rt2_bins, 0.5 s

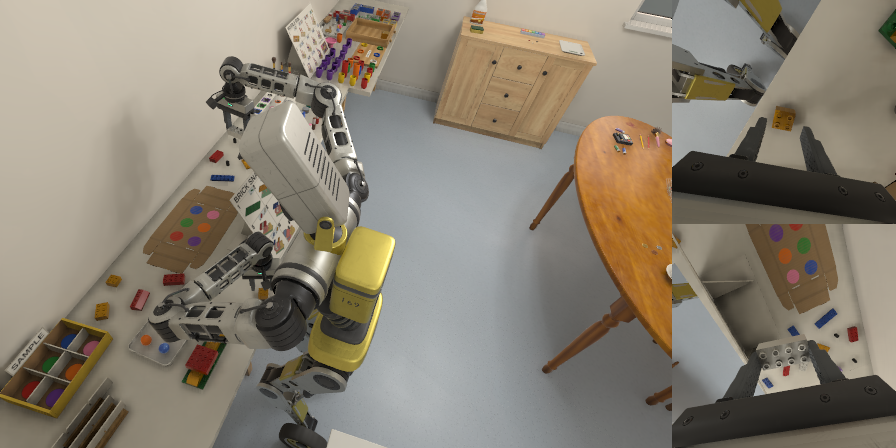R 490 -369 1123, 0 0 -100, 99 -13 0, 62. L 231 -18 834, 0 0 -100, 91 42 0, 47. Base. Camera -122 568 1892, 16 -65 -74, -93 -34 10

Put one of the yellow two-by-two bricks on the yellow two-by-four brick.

0 128 128 128 128 128 128 133 128 128 124 129 128 128 145 128 128 128
